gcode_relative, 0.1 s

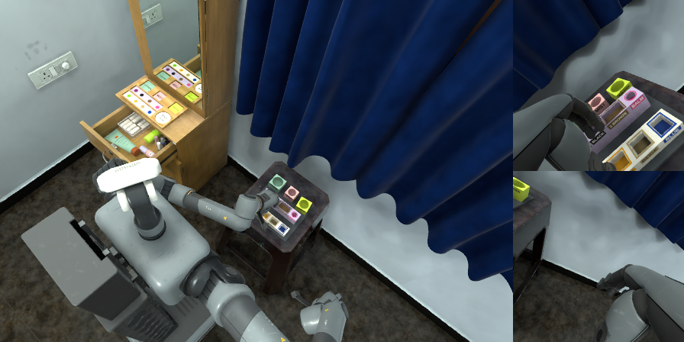R 338 -469 132, 0 0 -100, 97 -25 0, 96, tips 17 -13 122, 29 106 123, 6 107 125, -18 107 121. L 476 -89 139, 10 -1 -100, -99 4 -10, 46, tips 17 -16 124, 26 -78 124, 6 -78 125, -13 -40 67. Base. Camera -47 -330 1365, 43 28 -86, 68 -72 11

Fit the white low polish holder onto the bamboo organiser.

T2 G91 G1 X-2.0 Y-7.2 Z-5.1 A0.0 B0.2 C1.6 S45.9
